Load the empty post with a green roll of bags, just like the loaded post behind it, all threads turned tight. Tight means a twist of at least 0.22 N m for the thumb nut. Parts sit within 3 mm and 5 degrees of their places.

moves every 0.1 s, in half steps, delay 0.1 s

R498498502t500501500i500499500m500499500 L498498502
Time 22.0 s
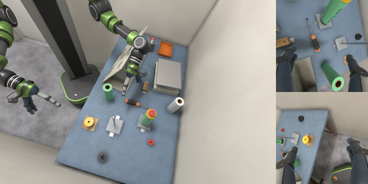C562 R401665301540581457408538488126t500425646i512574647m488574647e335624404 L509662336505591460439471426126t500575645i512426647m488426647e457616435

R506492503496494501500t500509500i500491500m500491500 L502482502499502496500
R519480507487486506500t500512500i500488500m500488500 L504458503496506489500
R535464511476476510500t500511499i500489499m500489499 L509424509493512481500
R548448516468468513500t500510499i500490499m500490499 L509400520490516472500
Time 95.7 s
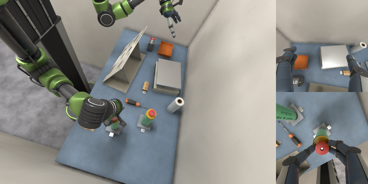C562 R487656289500600500429500430031t500475646i512523646m488523647e410624329 L569617418567571478469500405126t500575645i512426647m488426647e464622434

Rt500528487i500480493m500479492
Rt500529486i500481493m500477491
R496498499500510500500t500529485i500480492m500476490
R496498499500526500500
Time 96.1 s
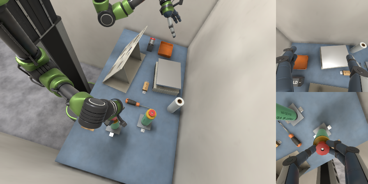C562 R487656289500600500429500430024t500479644i512519645m488521645e410624329 L569617418567571478469500405126t500575645i512426647m488426647e464622434

R496498499500542500500t500529486
R496498499500552498500
R496498499500556498500
R496498499500556498500
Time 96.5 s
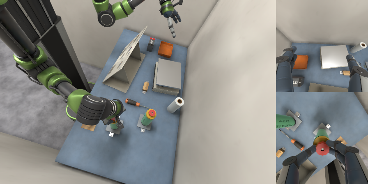C562 R487656289500600500417500444024t500479643i512518644m488521645e408623331 L569617418567571478469500405126t500575645i512426647m488426647e464622434

R496498499500546500500
R496498501500530500500
hold
hold
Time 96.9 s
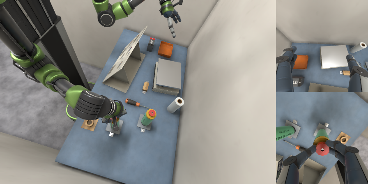C562 R487656289500600500405500468023t500479643i512517644m488522645e404623333 L569617418567571478469500405126t500575645i512426647m488426647e464622434

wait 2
Rt500515494i500491497m500487496
R496496501500500500500t500501500i500499500m500499500
Rt500499500i500501500m500501500
R498494502t500498500i500502500m500502500
R498482502t500497500i500504500m500503500
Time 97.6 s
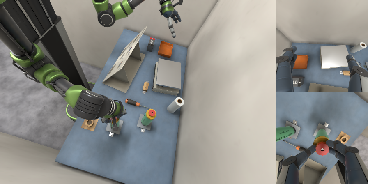C562 R487656289500600500405500468027t500477644i512518645m488523646e404623333 L569617418567571478469500405126t500575645i512426647m488426647e464622434

R498466502498504500500t500492500i500511500m500508500
R498444498496504497500t500482501i500522501m500516501
R503430494490502496500t500478501i500524501m500521500
R509430483475500492500t500484501m500516500
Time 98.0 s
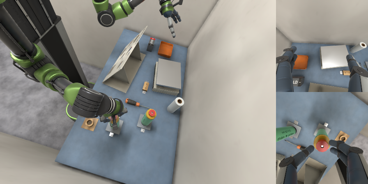C562 R487651289500600499405500470046t500467645i512530646m488531646e404623333 L569617418567571478469500405126t500575645i512426647m488426647e464622434

R516442472460500486500i500509500
R517456466452500484500t500497500m500504500
R515462468452500482500
R512466474458498485500
